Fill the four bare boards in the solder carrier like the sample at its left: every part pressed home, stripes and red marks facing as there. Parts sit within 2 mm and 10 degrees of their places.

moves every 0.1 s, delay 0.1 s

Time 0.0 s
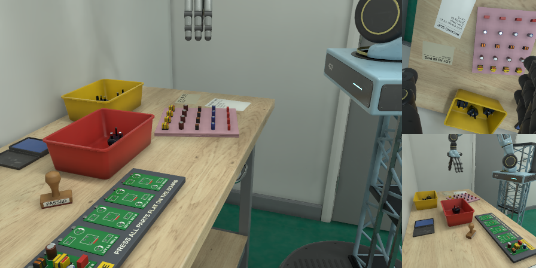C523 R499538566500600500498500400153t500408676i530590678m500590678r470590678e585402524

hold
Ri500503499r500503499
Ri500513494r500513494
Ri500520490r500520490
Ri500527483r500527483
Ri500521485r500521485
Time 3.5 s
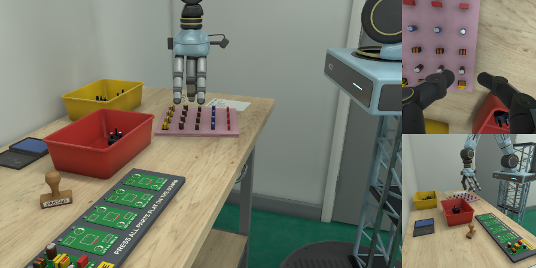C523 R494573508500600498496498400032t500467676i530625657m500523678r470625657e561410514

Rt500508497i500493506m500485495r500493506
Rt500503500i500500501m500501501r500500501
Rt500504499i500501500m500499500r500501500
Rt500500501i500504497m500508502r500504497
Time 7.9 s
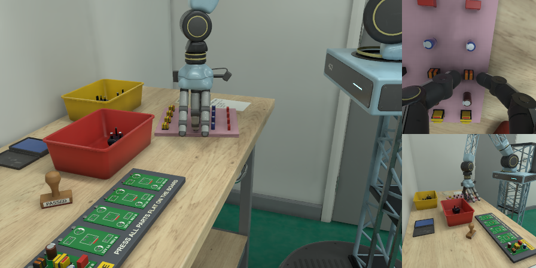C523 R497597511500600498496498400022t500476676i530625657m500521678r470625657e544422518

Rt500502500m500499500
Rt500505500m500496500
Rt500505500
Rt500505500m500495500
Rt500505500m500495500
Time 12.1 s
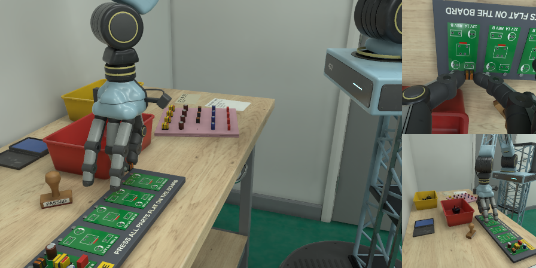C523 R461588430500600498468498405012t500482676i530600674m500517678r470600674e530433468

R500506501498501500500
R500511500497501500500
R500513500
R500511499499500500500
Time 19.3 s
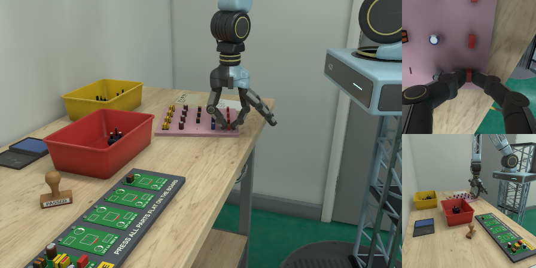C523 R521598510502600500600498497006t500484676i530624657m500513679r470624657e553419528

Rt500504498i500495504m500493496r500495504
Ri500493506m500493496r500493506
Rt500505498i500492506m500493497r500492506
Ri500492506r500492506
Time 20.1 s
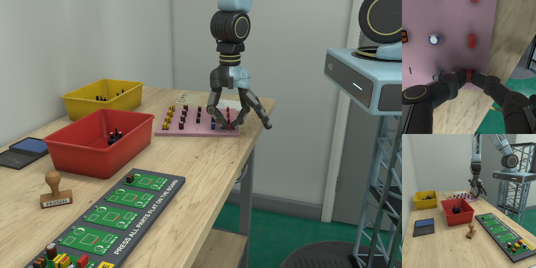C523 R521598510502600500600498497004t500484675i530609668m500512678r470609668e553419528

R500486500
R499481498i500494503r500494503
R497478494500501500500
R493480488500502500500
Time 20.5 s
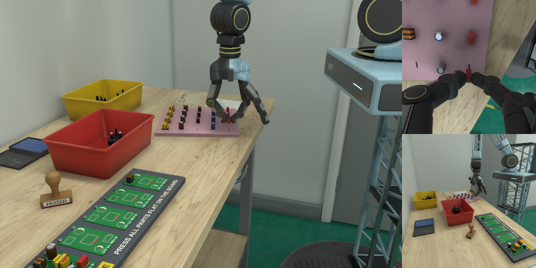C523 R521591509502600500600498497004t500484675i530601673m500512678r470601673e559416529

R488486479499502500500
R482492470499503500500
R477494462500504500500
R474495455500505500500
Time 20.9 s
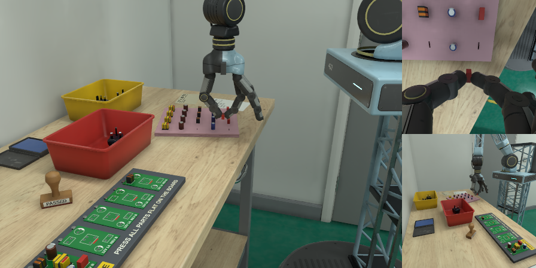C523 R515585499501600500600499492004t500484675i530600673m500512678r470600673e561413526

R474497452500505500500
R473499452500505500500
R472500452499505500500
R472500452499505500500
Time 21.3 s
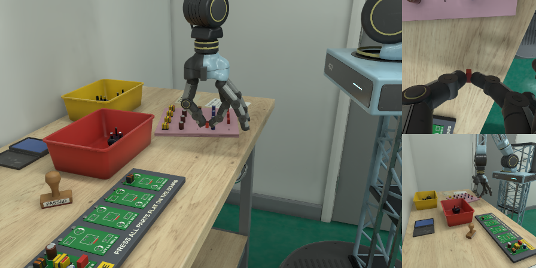C523 R503584478502600500599498485004t500484675i530600673m500512678r470600673e552416517

R472500453500505501500
R473500452500505501500
R473501452499505501500
R473504453499505500500
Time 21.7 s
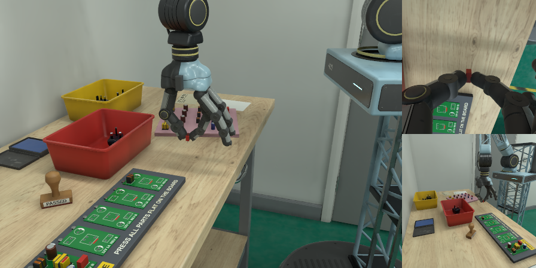C523 R491584456502600500597498477004t500484675i530600673m500512678r470600673e541421506

R473506455500504500500
R476507459500504501500
R481507466500504501500
R487506476
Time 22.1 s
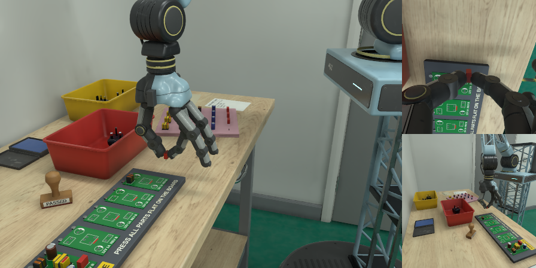C523 R480587438502600500596498470004t500484675i530600673m500512678r470600673e531429495

R491504485499501501500
R495502492499501501500
hold
hold
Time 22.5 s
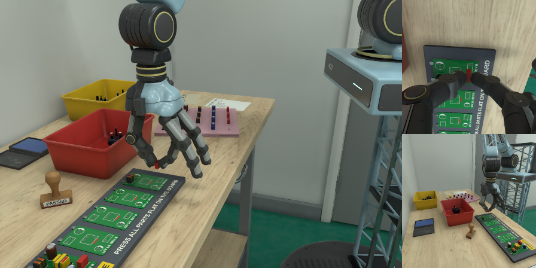C523 R477589432502600500595498468004t500484675i530600673m500512678r470600673e527433490

R500500501
hold
R500500500
hold
R502501498500501500500
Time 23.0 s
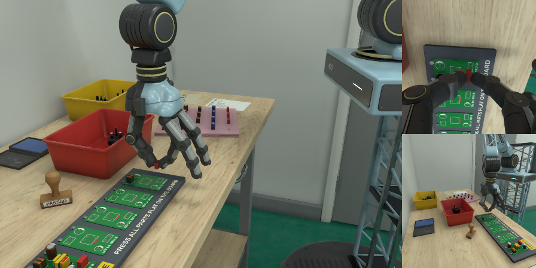C523 R477589432501600500595499468004t500484675i530600673m500512678r470600673e527433490

R503503497
R502507498
R501510500
R501511500
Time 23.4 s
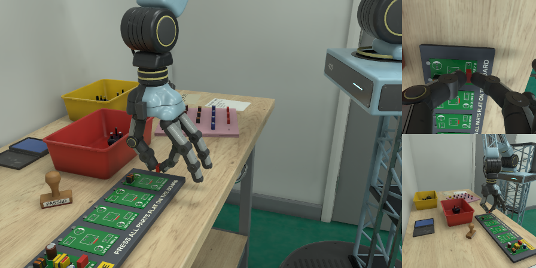C523 R477591431501600500595499468004t500484675i530600673m500512678r470600673e526434489

R501511500
R500510500
R499507500
R500503500
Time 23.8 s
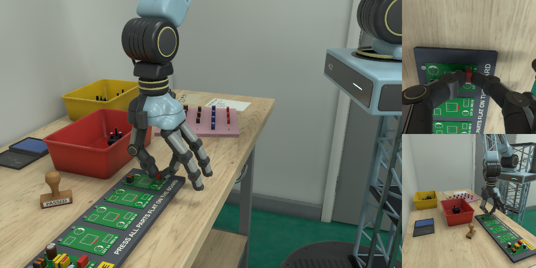C523 R478596431502600500595498468004t500484675i530600673m500512678r470600673e524436488

hold
R500500501
hold
hold
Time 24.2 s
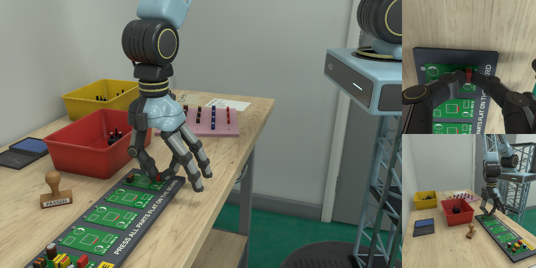C523 R477596431501600500595499468004t500484675i530600673m500512678r470600673e523437488

hold
Rt500502499m500497499
R500500500t500500501m500499500
Rt500499500m500501500
hold
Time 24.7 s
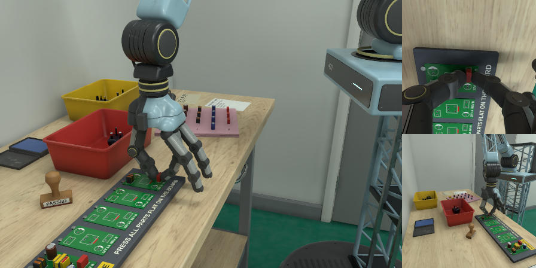C523 R477596431501600500595499468006t500484676i530600673m500513678r470600673e523437488

Rt500499499m500501499
Rt500498500m500501500
Rt500497500m500502500
Rt500498500i500502499m500502500r500502499
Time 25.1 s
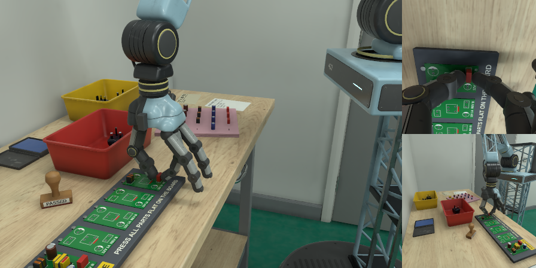C523 R477596431501600500595499468009t500482675i530600673m500514678r470600673e523437488

R500500500t500499500i500512493m500503500r500512493
Ri500518489r500518489
R500499500i500518488r500518488
R500497500i500512491r500512491
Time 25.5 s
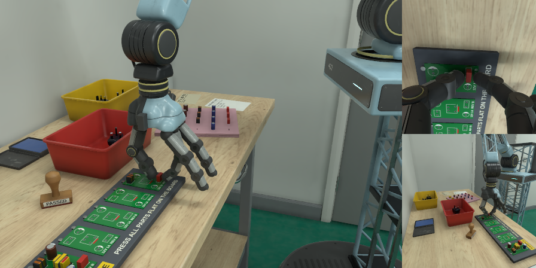C523 R477596431501600500595499468013t500481675i530614665m500517678r470614665e523437488

R500496501i500507494r500507494
Ri500504496r500504496
Ri500503498r500503498
hold
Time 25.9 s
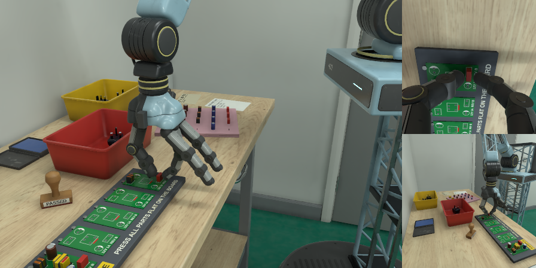C523 R477595431501600500595499468013t500481675i530623658m500517678r470623658e524436488

hold
R500501500t500503500m500497500
Rt500504500m500496500
Rm500496500
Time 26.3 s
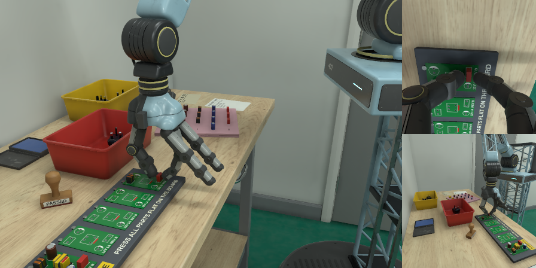C523 R477596431501600500595499468011t500482675i530625657m500516678r470625657e524437488

R500500500t500504500m500495500
Rt500504500m500495500
R500501500t500503499m500494498
R500504500t500511495i500496503m500482491r500496503
R500507500t500519490i500493506m500471483r500493506
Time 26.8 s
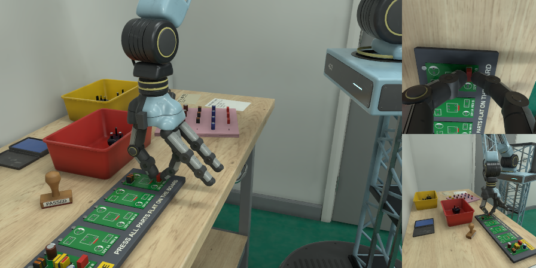C523 R477596431501600500595499468005t500485676i530625657m500513679r470625657e524437488

R500507500t500520490i500493506m500469482r500493506
R500508500i500492506r500492506
Ri500492506r500492506
Rt500518491i500492506r500492506
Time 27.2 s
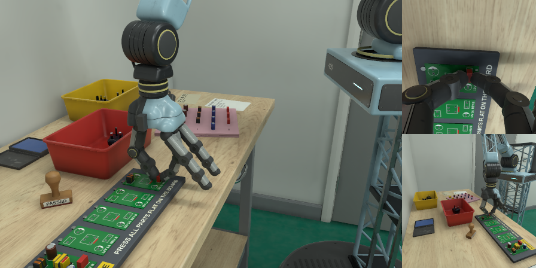C523 R477597431501600500595499468002t500487674i530617664m500512677r470617664e523437487

R501501500i500492505r500492505
R501497500
R500497500
Rt500519491i500495503r500495503
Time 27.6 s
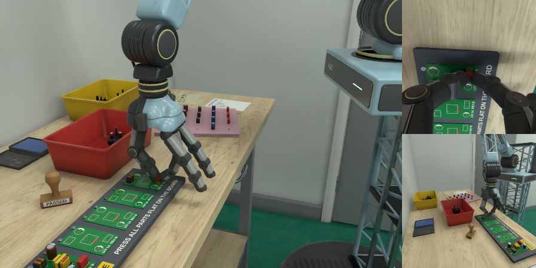C523 R477596431501600500595499468002t500487674i530606671m500511677r470606671e523437488

Ri500494503r500494503
hold
Ri500496502r500496502
Ri500496502r500496502
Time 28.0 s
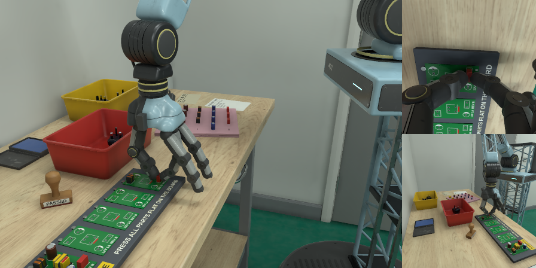C523 R477596431501600500595499468002t500487675i530599674m500512677r470599674e523437488

R500497500
R500496500
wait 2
R500497500t500511495i500499500m500482492
R500498500t500501500i500500499m500498500
Rt500499500i500501500m500500499
Ri500501500m500500499
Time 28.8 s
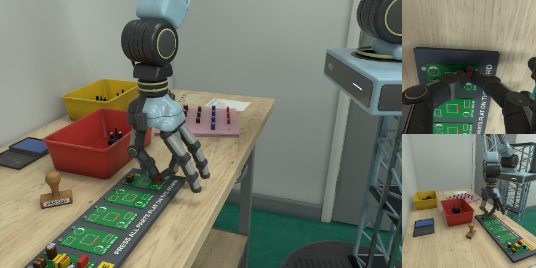C523 R477596431501600500595499468004t500486675i530595676m500513678r470596676e523437488

R501498500t500499499m500500499
R500496500m500501500
R500492501t500495500m500504500
R500489501t500493501i500513492m500507501r500514492
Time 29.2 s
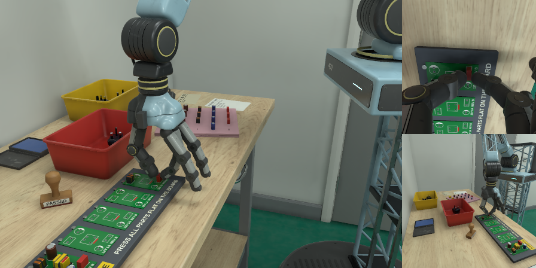C523 R477595431501600500595499468006t500485675i530597676m500514677r470596676e524436488

R501485505500498499500t500493501i500517490m500507500r500520488
R502483510501496499500t500495501i500516490r500521486
R502486520502493499500i500514490m500502500r500515489
R503491529503489499500i500512491r500509493
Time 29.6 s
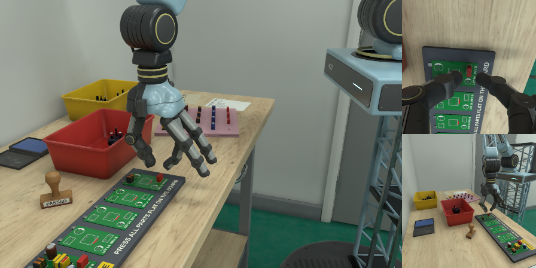C523 R477589433502600500595498470020t500478675i530612667m500521677r470614665e527433491

R505495541505484498500i500509493r500505496
R505496549506481498500t500499500m500501500r500502498
R506497554506479499500r500501499
R506499556506478500500r500501499
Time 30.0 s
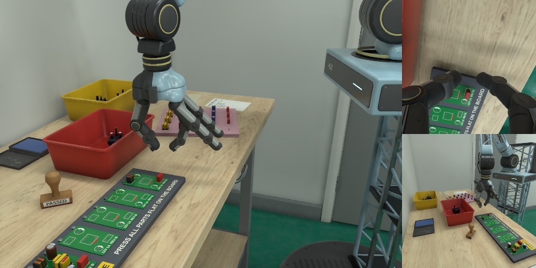C523 R479586450503600507600497492022t500477676i530624657m500522678r470624658e531430500

R507500556507478500500r500503497
R507500556508479500500
R507501556507479501500
R506504556507478502500
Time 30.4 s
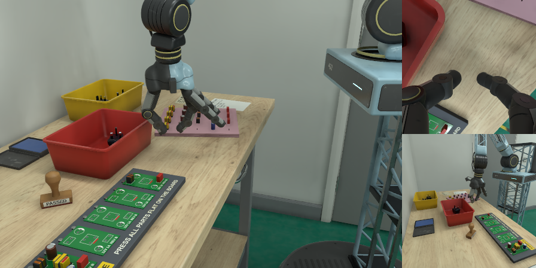C523 R482585475499599517597497525023t500476676i530624657m500522678r470622659e537425509

R506506554507479502500
R506508551506481502500
R506509544505483503500
R505509535504487502500
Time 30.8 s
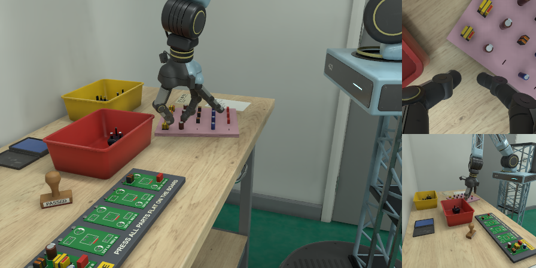C523 R484588499490597524584495554023t500476676i530624657m500522678r470622659e543422515

R503507522503491502500
R501504513502495501500
R502502506501498500500
hold
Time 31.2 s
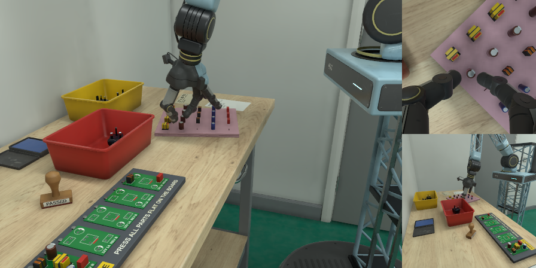C523 R486591510483595526575495566023t500476676i530624657m500522678r470622659e544421516

hold
hold
hold
hold
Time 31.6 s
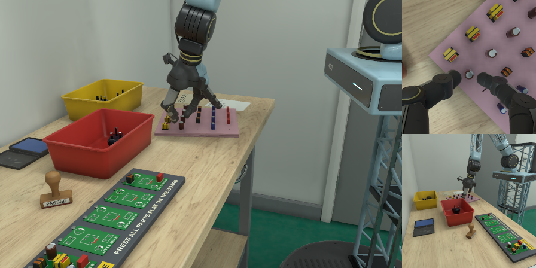C523 R486591510483595526574495567023t500476676i530624657m500522678r470622659e544422517

R499501500
R499502501
hold
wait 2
R501504500
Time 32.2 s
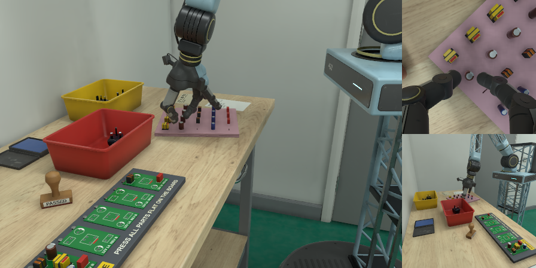C523 R486592511483595526574495567023t500476676i530624657m500522678r470622659e543422517

R502509501
R501510501
R500509501
R500506500
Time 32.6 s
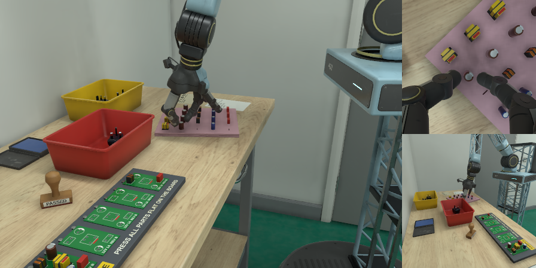C523 R486595511483595526574495567023t500476676i530624657m500522678r470622659e541424517

R500504500
hold
hold
hold
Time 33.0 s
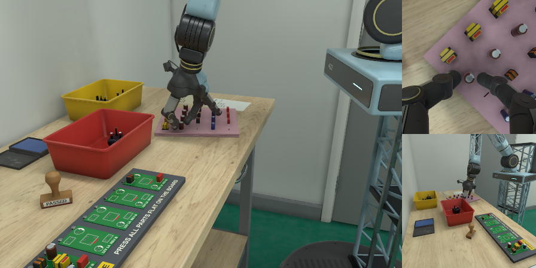C523 R486597511483595526574495567023t500476676i530624657m500522678r470622659e539425517

R501500500t500503500m500497500r500503497
R501501500t500505500m500496500
R500501500
Rt500505500m500496500r500503497
Rt500505500m500496500
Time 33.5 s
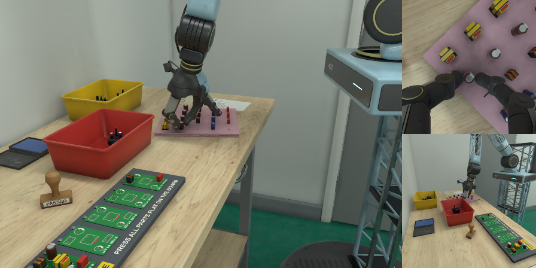C523 R486597511483595526574495567016t500480676i530624657m500519678r470622660e539425516

Rt500505500m500496500
R500498500t500501499m500497499r500503497
R500496500t500503498i500496503m500493497r500499500
R500490500i500493506r500496503
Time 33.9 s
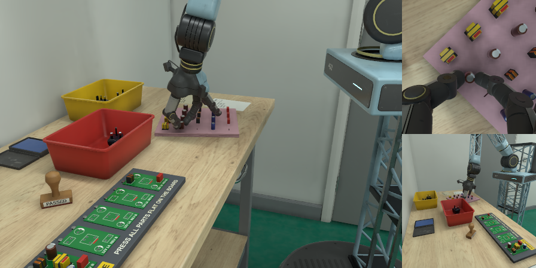C523 R486596511483595526574495567013t500482676i530624658m500518678r470620661e539425516

R500485500t500505498i500492507m500492497r500495504
R501489500i500495504m500493498r500497502
Ri500496503r500499501
hold
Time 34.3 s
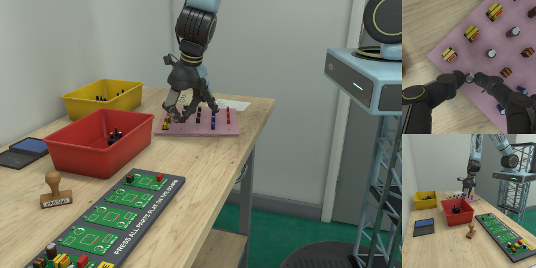C523 R486592511483595526574495567012t500482676i530614666m500517678r470610669e543422516

hold
R499490496i500498501r500500499
R497481490500501500500
R494482480500502500500
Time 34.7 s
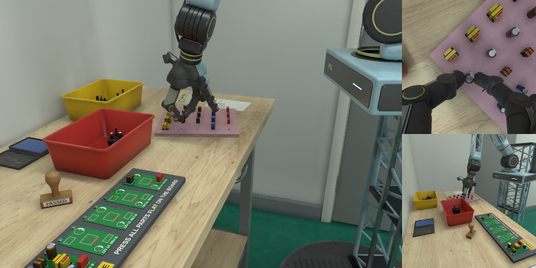C523 R486589510483595526575495566012t500482676i530611668m500517678r470609669e544421516

R491489471500503500500i500496502
R488494461500504500500i500495503
R485495453500505500500i500494503
R484496449500506500500i500495503
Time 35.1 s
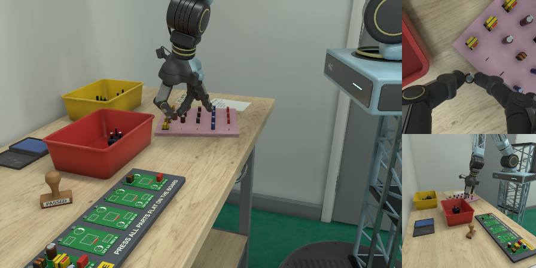C523 R482584495485595527578495562012t500482676i530607670m500517678r470605672e545419511

R483498447500506500500i500495502r500506496
R484499446500506500500
R484500446500506500500e478516478
R483501446500506500500e478518478
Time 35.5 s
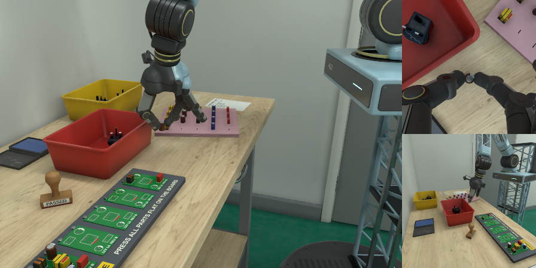C523 R475584472487595528584495555012t500482676i530601673m500517678r470607671e537424500

R483503447499506500500
R484505447499505500500
R485506451500505501500
R487507459500505501500
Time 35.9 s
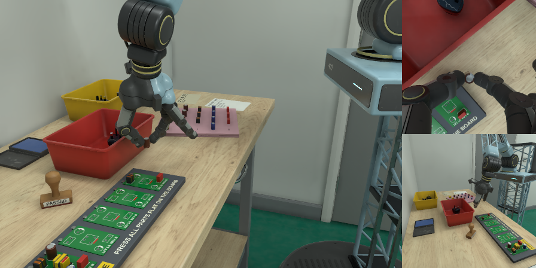C523 R468585449491595529588494547012t500482676i530601673m500517678r470608670e527433490

R490507467500504500500
R493505478
R496503487499501501500
R498501494
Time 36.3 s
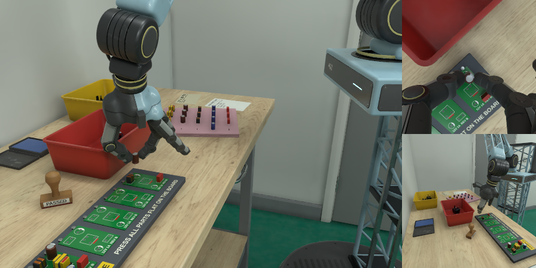C523 R463588436492595530590494542011t500482676i530601673m500517678r470608670e521440480

hold
hold
hold
hold
hold
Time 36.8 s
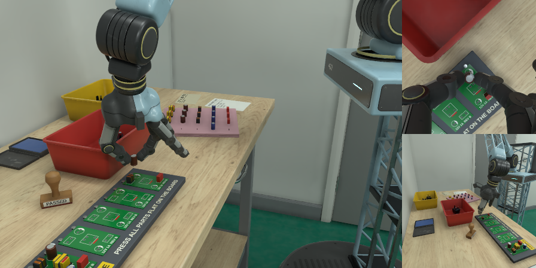C523 R463588435491595529591495542011t500482676i530601673m500517678r470608670e521441480

R501506500500501500500
R502512501500503501500
R501514501
R501511500
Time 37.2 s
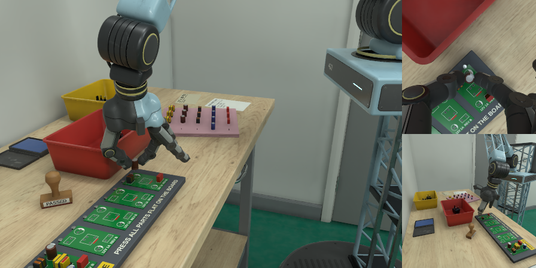C523 R464592435491595530592496540011t500482676i530601673m500517678r470608670e520442479

R500508500
R500507500
hold
hold
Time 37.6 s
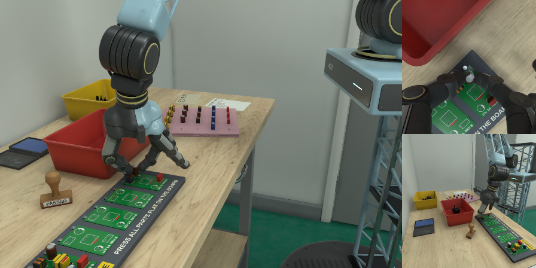C523 R464595435491595530592496540011t500482675i530601673m500517678r470608670e518444478

R501501500
hold
R500501500t500507498i500501500m500489496r500504497
R500502500t500514495i500503499m500479491r500505497
R500504500t500521491i500501500m500468484r500504497
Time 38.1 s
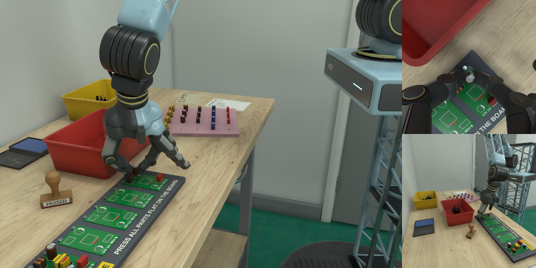C523 R464595435491595530592496540011t500483675i530602673m500516678r470608670e518444478

R500506500t500522490i500497502m500467482r500501499
R501508500i500494503m500467483r500498501
R501509500r500495503
R501510500i500496502r500494504
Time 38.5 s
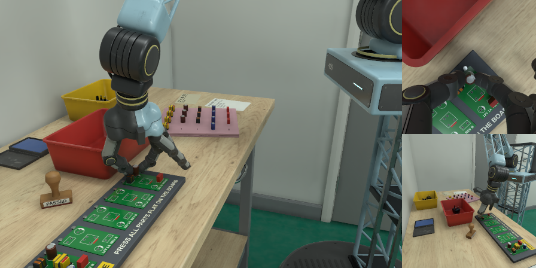C523 R463596435491595530592496539009t500484675i530599675m500516677r470609669e518445477

Ri500497501r500494504
hold
R501505500r500499500
R501501500
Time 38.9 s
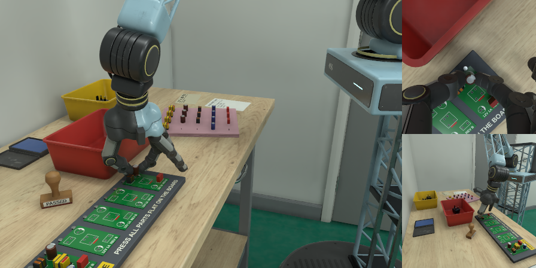C523 R463596435491595530592496539009t500484675i530595676m500516677r470603673e518445477

R501501500r500500499
Rr500497502
Rr500495503
hold
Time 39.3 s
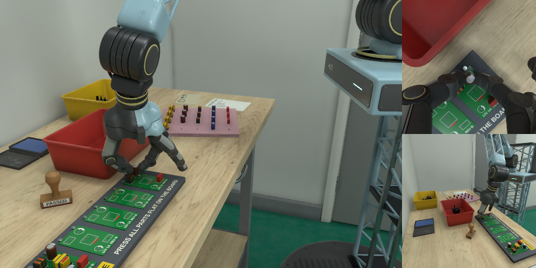C523 R463595435491595530592496539009t500484675i530595676m500516677r470602674e518445477

R501501500r500499500
R501499500
R501497500r500499500
R500497500499499498500r500497501
R500498500499499497500
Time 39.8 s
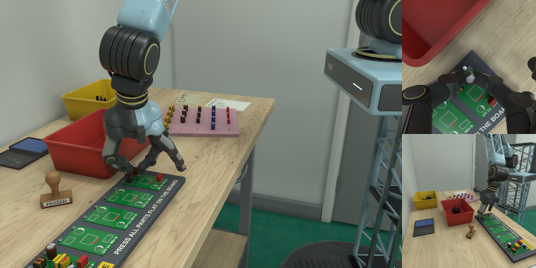C523 R464595435491595530592496540009t500484675i530595676m500516677r470599675e518444478

Rr500497501
R500501500
R500502500
R500504500
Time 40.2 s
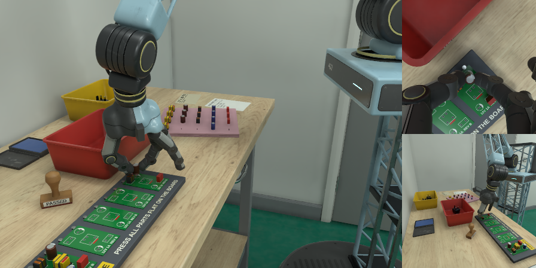C523 R464595435494596529591494540009t500484675i530595676m500516677r470595676e518445479

R500504500
hold
hold
R500502500
